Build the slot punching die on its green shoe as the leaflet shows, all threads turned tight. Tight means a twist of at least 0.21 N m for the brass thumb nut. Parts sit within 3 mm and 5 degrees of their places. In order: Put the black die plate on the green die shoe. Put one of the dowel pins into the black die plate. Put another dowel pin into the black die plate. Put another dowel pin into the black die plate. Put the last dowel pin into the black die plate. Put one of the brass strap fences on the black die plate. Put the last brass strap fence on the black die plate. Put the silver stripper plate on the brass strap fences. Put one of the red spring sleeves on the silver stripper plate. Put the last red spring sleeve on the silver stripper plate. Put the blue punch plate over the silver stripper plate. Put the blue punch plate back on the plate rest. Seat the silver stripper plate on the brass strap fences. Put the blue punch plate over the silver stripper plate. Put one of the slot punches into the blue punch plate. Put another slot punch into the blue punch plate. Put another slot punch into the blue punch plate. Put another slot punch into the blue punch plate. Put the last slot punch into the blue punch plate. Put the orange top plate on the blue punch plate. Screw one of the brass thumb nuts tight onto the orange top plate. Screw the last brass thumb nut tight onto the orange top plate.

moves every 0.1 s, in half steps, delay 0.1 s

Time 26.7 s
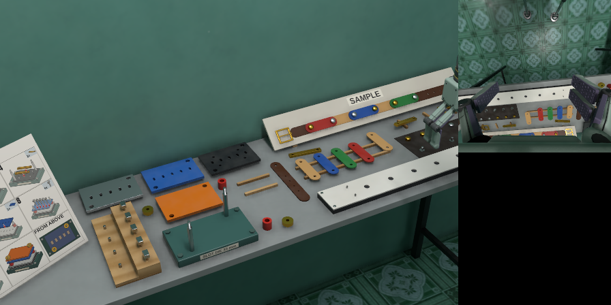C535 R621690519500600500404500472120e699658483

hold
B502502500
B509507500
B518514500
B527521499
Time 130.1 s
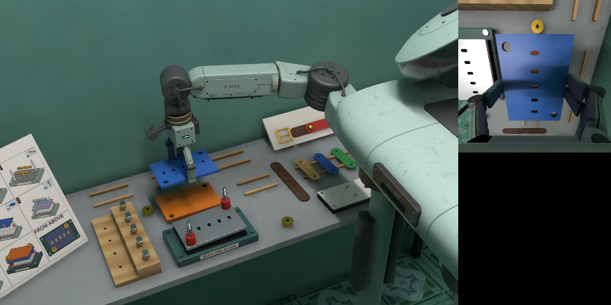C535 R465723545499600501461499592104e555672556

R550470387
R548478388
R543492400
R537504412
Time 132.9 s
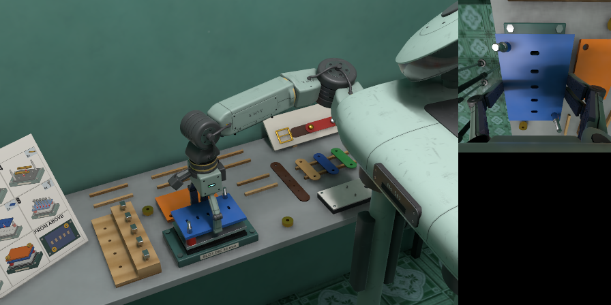C535 R478734514500600501461499592104e557672557

R500500500499500503509
R500500500500500500500
hold
hold
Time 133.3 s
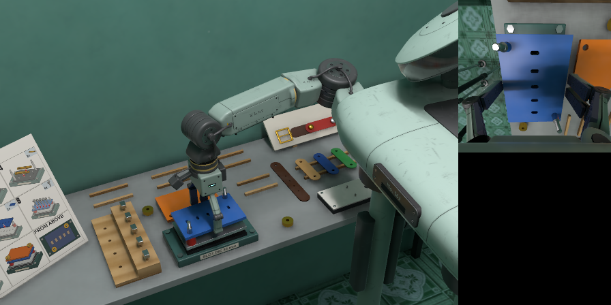C535 R478734514500600500461499592113e558672557

hold
R500484500
R500470500
R506468498
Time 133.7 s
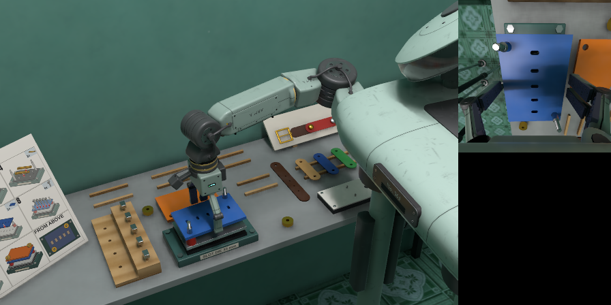C535 R478732514500600501461499592113e558671557

R510478499
R506488500
hold
R500500500
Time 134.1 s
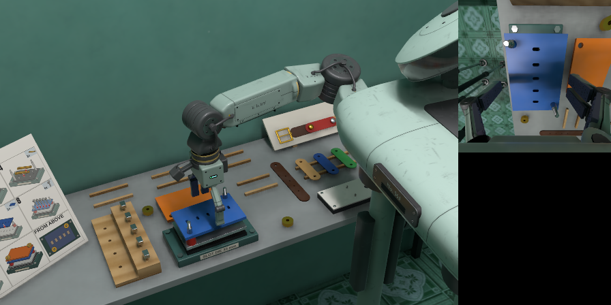C535 R479728514500600500461499592113e559669557

R500500500499500498460
R500500500499500498460
R500500500500500500460
R500500500500500500460
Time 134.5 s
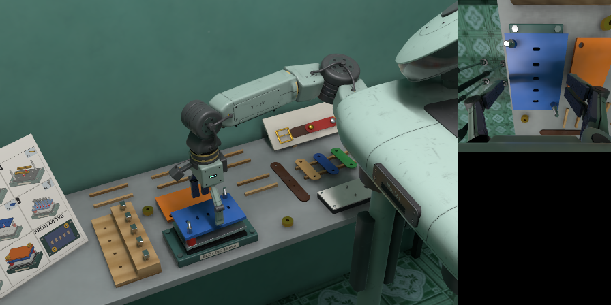C535 R479728514500600500461500592100e559669557

R500500500500500500460
R500500500500500500460
R500500500500500500460
R500500500500500500460
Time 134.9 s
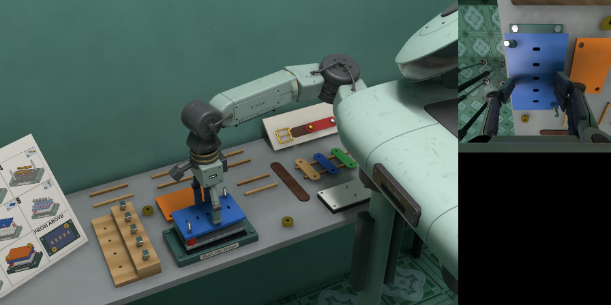C535 R479728514500600500461500592064e559669557

R500500500500500500460
R500500500500500500460
R500500500500500500460
R500500500500500500463
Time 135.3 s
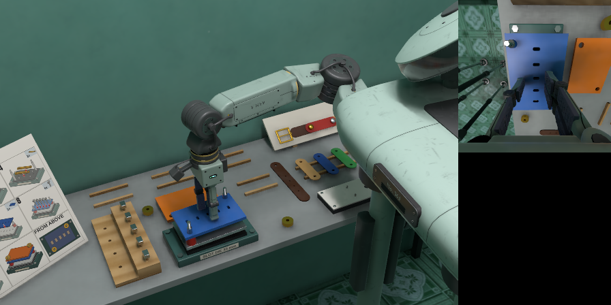C535 R479728514500600500461500592032e559669557

hold
hold
hold
hold
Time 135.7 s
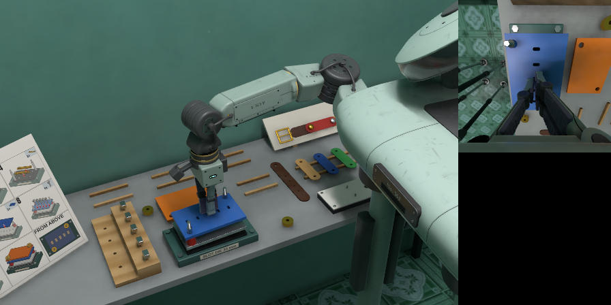C535 R479728514500600500461500592000e559669557

hold
R500508500
R500514500
R500518500
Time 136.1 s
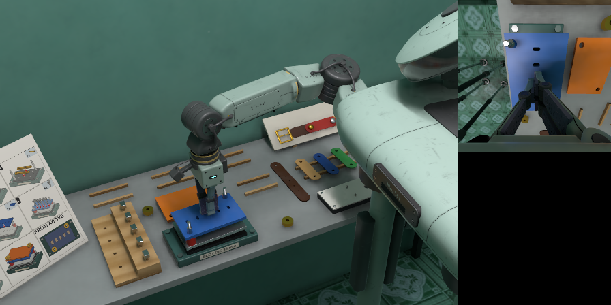C535 R479730514500600500461500592000e559670557

R500518500
R500524500
R500532500
R500538500
